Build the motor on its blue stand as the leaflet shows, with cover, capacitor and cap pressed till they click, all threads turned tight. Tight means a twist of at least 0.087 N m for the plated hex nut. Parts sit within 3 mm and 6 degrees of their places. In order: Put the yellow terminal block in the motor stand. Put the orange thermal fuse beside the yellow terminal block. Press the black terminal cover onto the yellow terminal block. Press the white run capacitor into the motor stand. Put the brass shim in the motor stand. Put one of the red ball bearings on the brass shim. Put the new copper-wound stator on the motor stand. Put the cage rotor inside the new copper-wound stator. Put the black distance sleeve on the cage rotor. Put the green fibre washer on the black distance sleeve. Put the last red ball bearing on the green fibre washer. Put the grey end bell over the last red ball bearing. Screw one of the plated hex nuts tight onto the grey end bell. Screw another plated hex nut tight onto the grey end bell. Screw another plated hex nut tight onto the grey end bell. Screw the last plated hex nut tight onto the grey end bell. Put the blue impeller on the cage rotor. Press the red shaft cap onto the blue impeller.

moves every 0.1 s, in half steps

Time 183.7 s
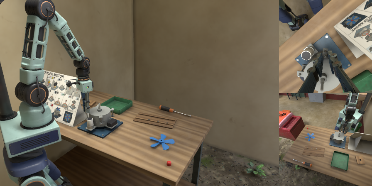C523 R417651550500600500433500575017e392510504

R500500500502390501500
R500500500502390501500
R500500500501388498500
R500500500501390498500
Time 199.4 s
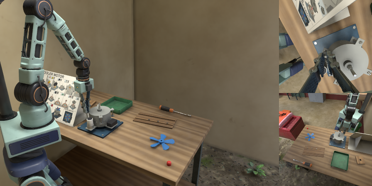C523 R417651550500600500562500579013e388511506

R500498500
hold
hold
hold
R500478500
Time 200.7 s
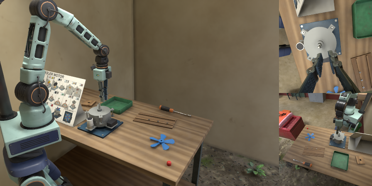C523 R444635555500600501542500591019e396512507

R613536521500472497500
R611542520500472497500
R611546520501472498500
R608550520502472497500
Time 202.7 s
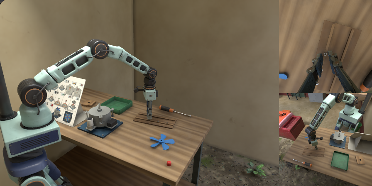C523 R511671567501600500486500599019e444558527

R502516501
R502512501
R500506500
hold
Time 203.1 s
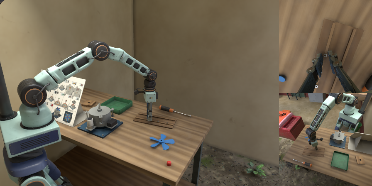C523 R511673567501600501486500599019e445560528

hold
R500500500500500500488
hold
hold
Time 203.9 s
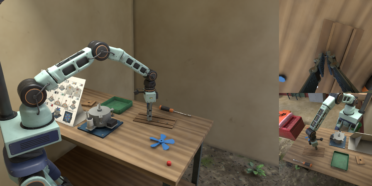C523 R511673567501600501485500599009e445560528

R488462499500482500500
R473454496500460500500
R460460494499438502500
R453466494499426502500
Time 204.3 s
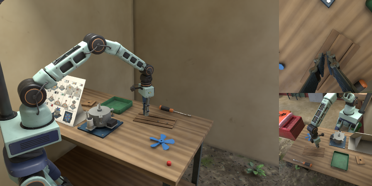C523 R504664566501600501451500587009e442551524

R451470493500422500500
R451472493500422500500
R451474493499422502500e488462465
R451476493499422502500
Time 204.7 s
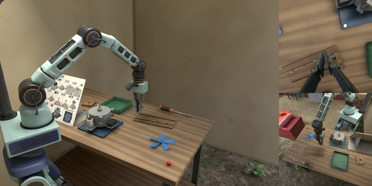C523 R493658564501600501410501544009e438541517

R451476493499422502500
R450476494500420503500
R450478494500422503500
R451480493500422500500
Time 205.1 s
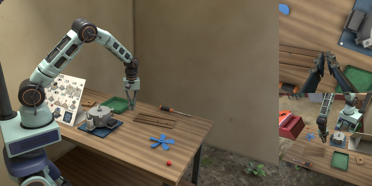C523 R483653563500600501401501486009e434533510

R451480493500420500500
R451480493499422502500
R451480493499422502500
R451482493499422502500
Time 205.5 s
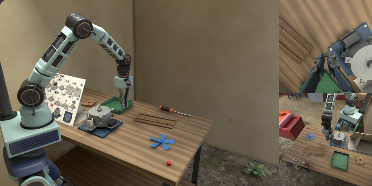C523 R472649561501600500427501432009e430528504

R450482491499422502500
R451484493499424502500
R450484494502422501500
R451488493502424501500
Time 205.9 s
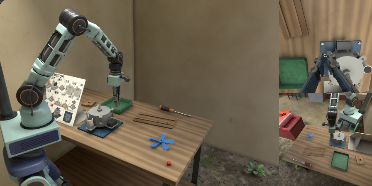C523 R461645560501600500477501403009e426523499

R456492493499428502500
R466504496499444502500
R480514498500468500500
R491512499500486500500
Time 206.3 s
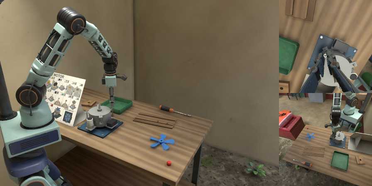C523 R455646559501600500512500401009e425522496

hold
hold
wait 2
R500504500
R500508500
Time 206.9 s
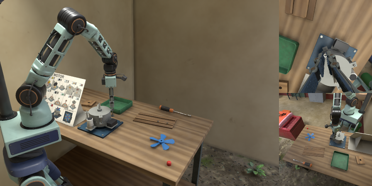C523 R454647559500600500513500401009e426523496

R500512500
R500512500
R500512500
R500510500
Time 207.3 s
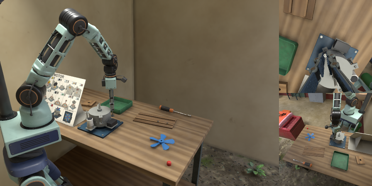C523 R454649559500600500513500401009e427524497

hold
R500500500
hold
hold
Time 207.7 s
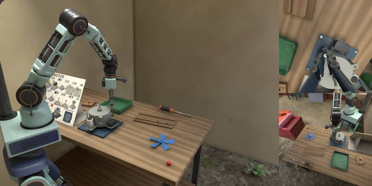C523 R454650558500600500513500401009e427523497

hold
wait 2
R502500501500546500500
R502500501500592500500
R503502500500608500500
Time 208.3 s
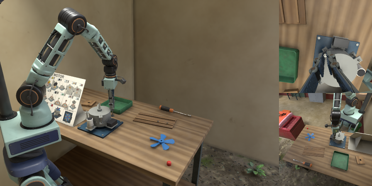C523 R454650559500600500480500402009e425522499

R503502500498610499500
R503502500498610499500
R503502500498610499500
R501500498498610499500
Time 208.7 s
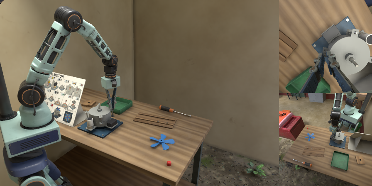C523 R454650559500600500419500441009e420521504

R501500498498610499500
R501500498498610499500
R501500498498612499500
R500500497498612499500
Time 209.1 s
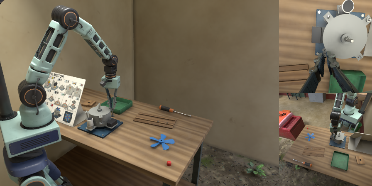C523 R455650559500600500405500531009e415520509

R500500497498610499500
R500500497498610499500
R498500499498608499500
R498500499500608500500
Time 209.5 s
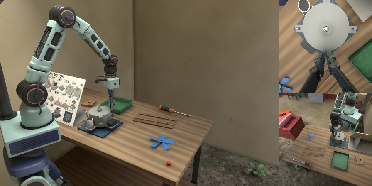C523 R455650559500600500459500591009e410519513

R498500499500610500500
R498500499498610499500
R498500499498610499500
R497500500500610500500
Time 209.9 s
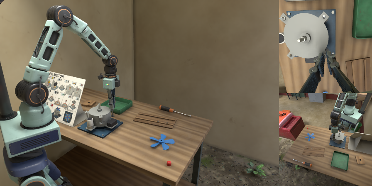C523 R455650559500600500540500592009e406519517

R499500502500610500500
R499500502498610499500
R499500502498612499500
R499500502500608500500
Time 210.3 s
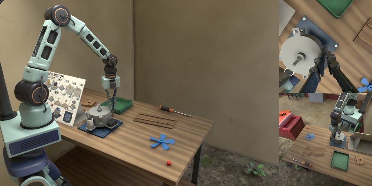C523 R454650558500600500595500531009e402520522

R500500503500602500507
R500500503498564499500
R500500500498522499500
hold
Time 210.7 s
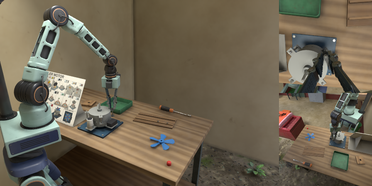C523 R454650559500600500598500483017e399521525

R501502498500492500500
R500502500500452500500
R500500500502412501500
R500500500502392501500
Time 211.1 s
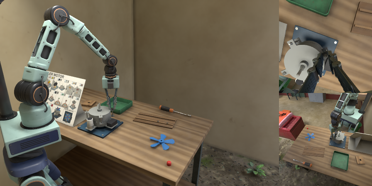C523 R454650559500600500599500517017e401520523

R500500500502392501500
R500500500500392500500
R500500500500390500500
R500500500502388501500
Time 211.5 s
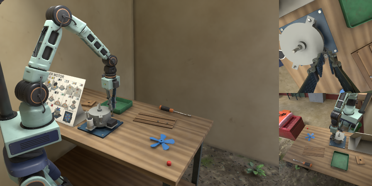C523 R454650559500600500554500584016e405519519

R502500501502390501500
R500500500500390500500
R500500500500392500500
R500500500499390502500
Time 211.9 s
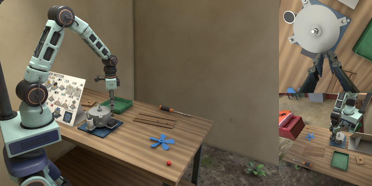C523 R454650559501600500473500596017e409519514

R500500500499392502500
R500500500502390501500e526502474
R500502500502390501500
R501502498502392501500
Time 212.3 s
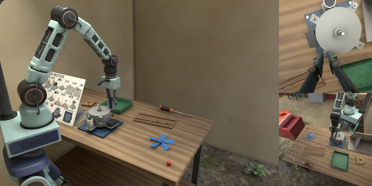C523 R455650559500600500416500554017e414519509

R499500502500390500500
R500500500500390500500
R500500500499392502500
R500500500500392500500
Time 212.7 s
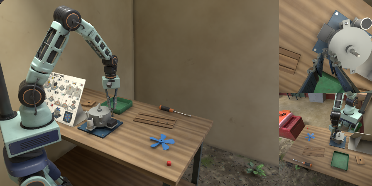C523 R455650559500600500407500464016e419521505

R500500500502396501500
R498502499502436501500
R500500500500478500500
R499500502
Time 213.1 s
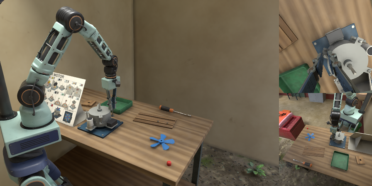C523 R455650558500600500436500423016e422521502

R500500500500500500491
hold
R500500500
hold
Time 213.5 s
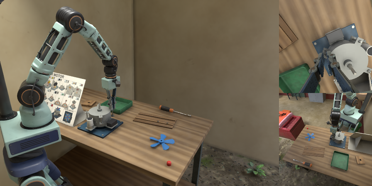C523 R455650558500600500436500423010e422521502

hold
R499500502500502500497
hold
R499500502500500500500
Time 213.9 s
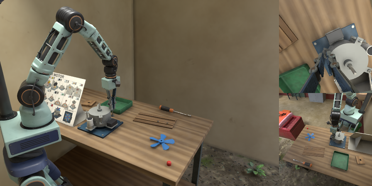C523 R455650558500600500435500424009e422521502

hold
hold
R500500500500546500500
R500500500500592500500
R499500502500610500500
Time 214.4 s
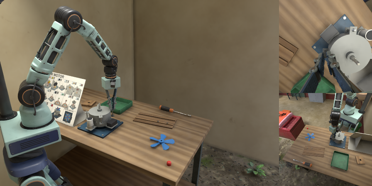C523 R455650558500600500409500459009e420521504

R499500502500610500500
R499500502498612499500
R500500500498610499500
R502500501500612500500
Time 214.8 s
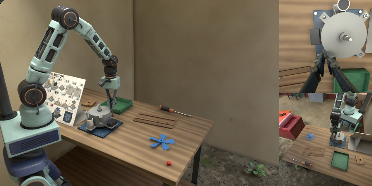C523 R454650559500600500409500541009e415520509

R502500501500610500500
R502500501498608499500
R502500501498608499500
R502500501498610499500
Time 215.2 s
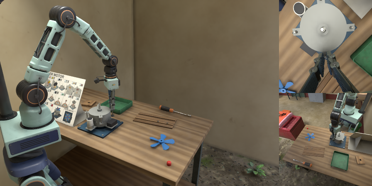C523 R454650559500600500468500595009e411519514

R502500501500612497500
R502500501500610497500
R500500500501608498500
R501500498500610500500
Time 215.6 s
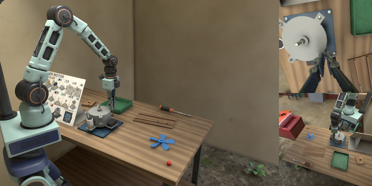C523 R454650559500600500550500587009e406519518

R501500498498610499500
R501500498498608499500
R501500498498608499500
R501500498498612499500
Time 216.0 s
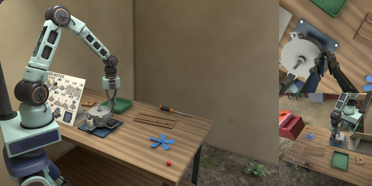C523 R454650559500600500598500522009e402520522

R501500498498604499508e484502516
R501500498498564499500
R500500500498522499500
R499500502
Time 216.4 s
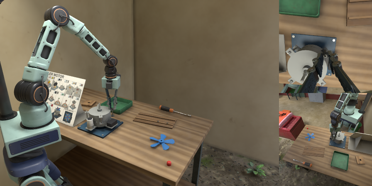C523 R454650559500600500598500482017e400521525

R500500500500492500500
R500500500500454500500
R500500500502412501500
R498500499502392501500
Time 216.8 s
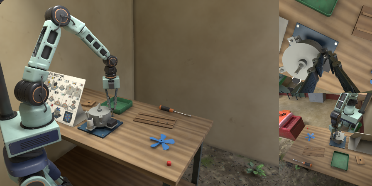C523 R455650559500600500597500526017e402520523

R500500500500388500500
R500500500500388500500
R500500500502388501500
R500500500502392501500
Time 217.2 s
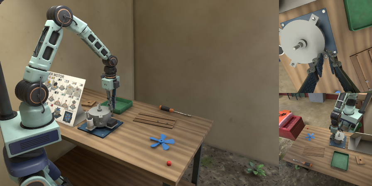C523 R454650559500600500544500590017e406519518

R500500500500390500500
R500500500499390502500
R500500500499390502500
R500500500502390501500
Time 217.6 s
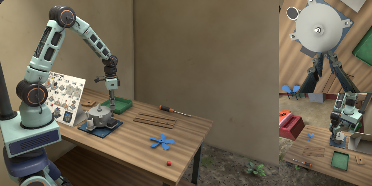C523 R454650559500600500463501593017e410519514

R500500500502390501500
R500500500502392501500
R500500500500390500500
R500500500500390500500
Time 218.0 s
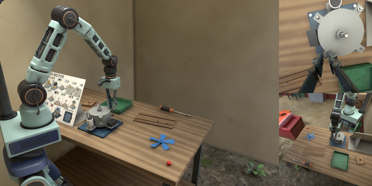C523 R455650559500600500411500545017e414519510

R500500500500390500500
R500500500500392503500
R500500500500390503500
R500500500500390500500
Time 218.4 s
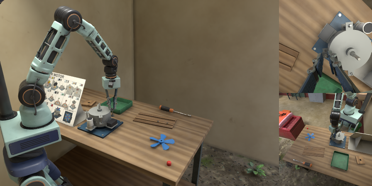C523 R455650559500600500411500454017e419521505

R500500500500396500500
R500500500500438500500
R500500500502478501500
hold
